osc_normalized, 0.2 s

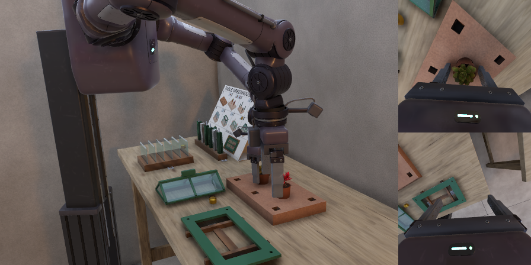R 407 -297 1082, 0 0 -100, 4 -100 0, 110. L 438 166 898, 0 1 -100, 59 81 0, 66. Base. Camera 308 -1023 1391, -6 96 -27, 100 4 -7

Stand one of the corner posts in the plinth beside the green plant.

[0.000, 0.000, 0.000, 0.000, 0.000, 0.000, -1.00, 0.001, 0.002, 0.187, 0.003, 0.002, 0.000, -0.15, 0.000, 0.000, 0.000]
